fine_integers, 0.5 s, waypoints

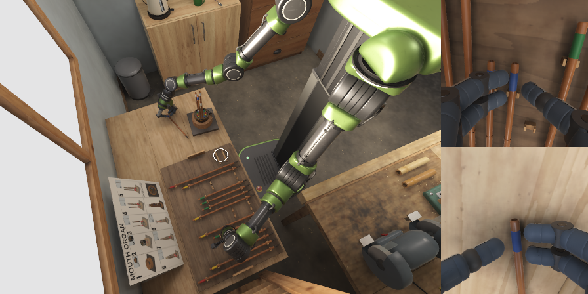R 656 -340 773, 8 4 -100, -91 -41 -9, 17, tips 0 -18 129, 12 17 130, -12 17 130. L 503 459 813, -1 18 -98, 11 -98 -18, 13, tips 0 16 146, 12 -14 146, -12 -15 146. Base. Camera 559 502 1911, -12 -43 -90, -96 28 0
65619,-34048,77251,-25779,16546,-708,1711,0,-1764,12915,1152,1657,13033,-1152,1657,13033,50296,45859,81317,-29589,-1693,53,1276,0,1559,14575,1152,-1404,14645,-1152,-1450,14636,0,0,0

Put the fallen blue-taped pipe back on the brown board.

65606,-34030,75566,-25776,16548,-701,1739,0,-1786,12925,1152,1698,13022,-1152,1698,13022,50304,45859,81323,-29592,-1693,56,1316,0,1608,14503,1151,-1437,14656,-1151,-1503,14663,-6,-4,1
